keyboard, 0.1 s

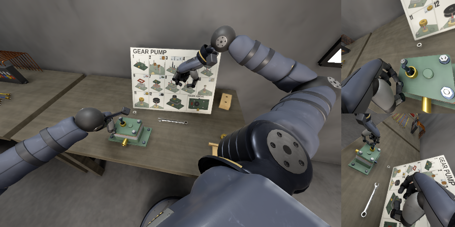R 62 320 448, 0 100 0, -95 0 31, 9, tips 18 30 106, 17 64 108, 6 43 74, -10 40 66, -21 39 60. L -270 471 325, 0 100 0, 42 0 -91, 2, tips 19 -34 107, 18 -58 108, 7 -45 62, -10 -43 56, -22 -42 50. Base. Head -42 48. Camera 1418, 0 74 67, 100 0 0

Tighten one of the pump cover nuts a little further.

L> e4 x2
